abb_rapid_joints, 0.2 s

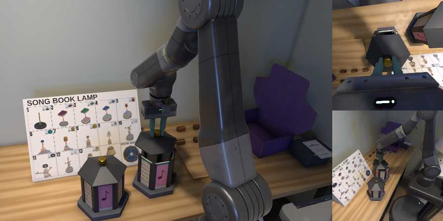R joints -14 32 99 0 50 15, 487 41 1017, 0 0 -100, 1 100 0, 24. Torso joints 540. Base. Camera -328 352 1633, 79 -33 -52, -34 -94 8
MoveAbsJ [-14.1,31.5,99.0,0.1,49.6,14.7], vmax, fine, tool0;
g_MoveTo 24.3;
Set_torso [540.2];
Set_base [0.0,0.0,0.0];

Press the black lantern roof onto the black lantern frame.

MoveAbsJ [-14.6,30.7,101.5,0.1,47.9,14.7], vmax, fine, tool0;
g_MoveTo 0.1;
